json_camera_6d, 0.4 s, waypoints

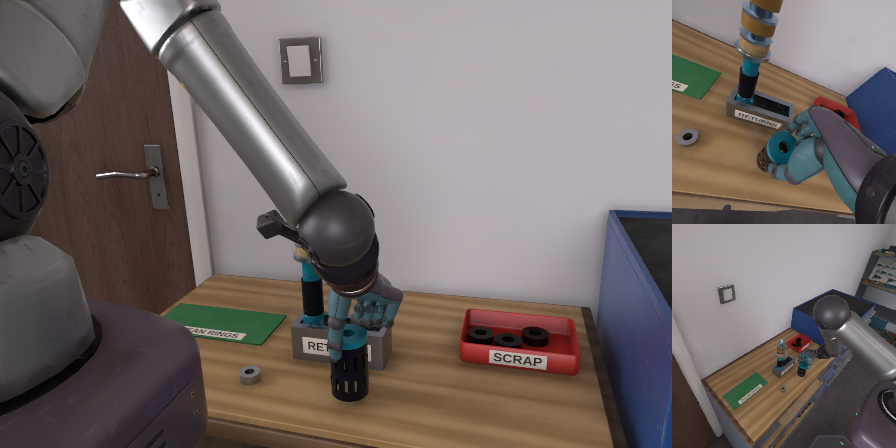R 17 155 720, -13 91 39, 50 -28 82, 30, tips 15 14 124, 14 75 125, 6 44 64, -10 41 57, -21 40 52. Base. Camera 466, -5 -95 -30
{"arm": {"position": [0.017, 0.155, 0.720], "rotation": [-0.855, -0.307, 0.418, 0.501, -0.282, 0.818], "gripper": 0.030, "thumb": [0.015, 0.014, 0.124], "index": [0.014, 0.075, 0.125], "middle": [0.006, 0.044, 0.064], "ring": [-0.010, 0.041, 0.057], "little": [-0.021, 0.040, 0.052]}, "base": [0.000, 0.000, 0.000]}

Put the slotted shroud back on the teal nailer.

{"arm": {"position": [0.009, 0.052, 0.695], "rotation": [-0.855, -0.307, 0.418, 0.501, -0.281, 0.819], "gripper": 0.015, "thumb": [0.016, 0.030, 0.123], "index": [0.016, 0.060, 0.123], "middle": [0.006, 0.045, 0.063], "ring": [-0.011, 0.042, 0.056], "little": [-0.021, 0.041, 0.051]}, "base": [0.000, 0.000, 0.000]}
